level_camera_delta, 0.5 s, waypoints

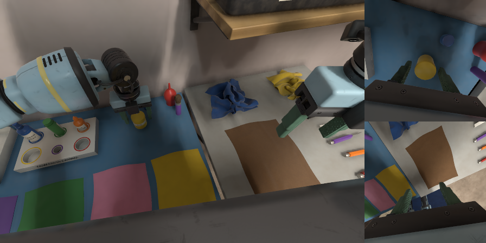R 222 245 147, 0 100 1, 100 0 -1, 70. L -154 454 323, -1 100 -1, 96 2 27, 68. Base. Head -8 56. Camera 477, 0 83 56, 100 0 0

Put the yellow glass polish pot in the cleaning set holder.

R500500500 L500501500500500500493 B500500500 E500500
